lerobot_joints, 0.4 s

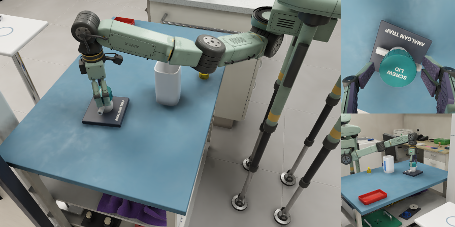R joints -71 105 80 47 85 108 166, 674 477 95, 0 0 -100, -59 81 0, 87. Torso joints 618. Base. Camera 183 1042 748, 27 -63 -73, -92 -39 0
{"j1.pos": -71.3, "j2.pos": 105.0, "j3.pos": 79.8, "j4.pos": 47.2, "j5.pos": 85.5, "j6.pos": 107.7, "j7.pos": 165.9, "grip.pos": 73, "t1.pos": 618.2, "forward.pos": 0.0, "left.pos": 0.0, "turn_left.pos": 0.0}

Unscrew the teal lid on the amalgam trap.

{"j1.pos": -71.3, "j2.pos": 105.1, "j3.pos": 79.8, "j4.pos": 47.2, "j5.pos": 85.5, "j6.pos": 107.7, "j7.pos": 166.0, "grip.pos": 35, "t1.pos": 618.1, "forward.pos": 0.0, "left.pos": 0.1, "turn_left.pos": 0.0}
